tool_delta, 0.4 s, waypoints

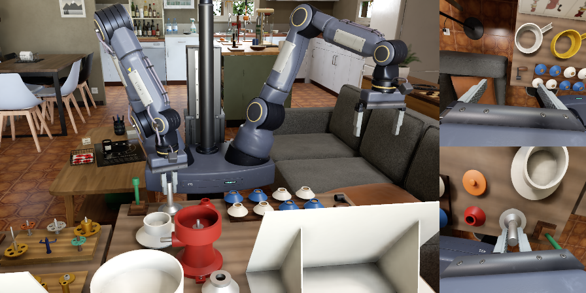R -156 535 1013, 0 100 0, -92 0 -39, 19. L 460 336 1005, 0 100 0, -99 0 -13, 110. Base. Camera 614, 0 36 93, 100 0 0

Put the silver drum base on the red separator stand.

R530501391500500500481 L500500500500500500500 B500500500
